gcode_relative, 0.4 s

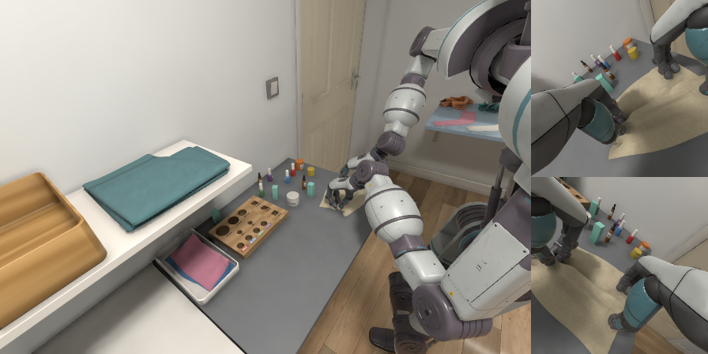R 270 -412 24, -1 0 -100, 96 -29 -1, 56, tips 21 19 153, 30 96 155, 6 96 154. L 335 -252 20, 0 0 -100, -90 43 0, 0, tips 21 -48 152, 30 -64 155, 6 -68 153. Base. Camera 355 606 755, 28 -78 -57, -96 -27 -9

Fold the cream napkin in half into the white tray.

T1 G91 G1 X-0.5 Y-0.1 Z-3.0 A0.0 B0.0 C0.0 S56.4
